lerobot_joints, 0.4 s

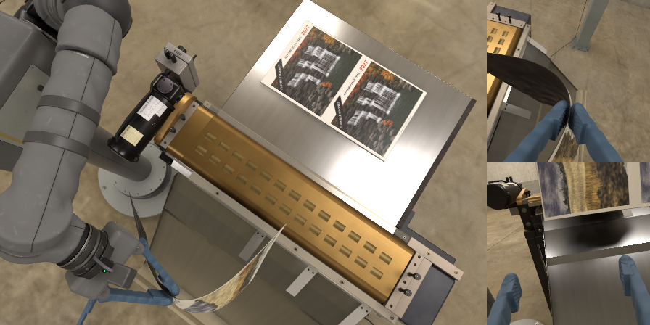R joints 25 73 -48 69 -50 103 -147, 444 -418 914, 15 97 -19, 99 -15 0, 124. L joints 131 -5 -99 70 -111 84 48, 604 -174 1314, 68 -18 -71, -16 -98 10, 1. Camera 671 -13 1889, -9 17 -98, 89 45 0
{"right_j1.pos": 25.3, "right_j2.pos": 72.6, "right_j3.pos": -47.6, "right_j4.pos": 69.1, "right_j5.pos": -50.2, "right_j6.pos": 103.0, "right_j7.pos": -147.0, "right_grip.pos": 100, "left_j1.pos": 130.8, "left_j2.pos": -4.5, "left_j3.pos": -98.5, "left_j4.pos": 70.3, "left_j5.pos": -111.2, "left_j6.pos": 84.3, "left_j7.pos": 47.5, "left_grip.pos": 1}

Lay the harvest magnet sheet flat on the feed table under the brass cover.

{"right_j1.pos": 25.3, "right_j2.pos": 72.7, "right_j3.pos": -47.6, "right_j4.pos": 69.1, "right_j5.pos": -50.2, "right_j6.pos": 102.9, "right_j7.pos": -146.9, "right_grip.pos": 100, "left_j1.pos": 137.2, "left_j2.pos": 1.5, "left_j3.pos": -98.4, "left_j4.pos": 63.3, "left_j5.pos": -105.9, "left_j6.pos": 90.9, "left_j7.pos": 30.4, "left_grip.pos": 0}
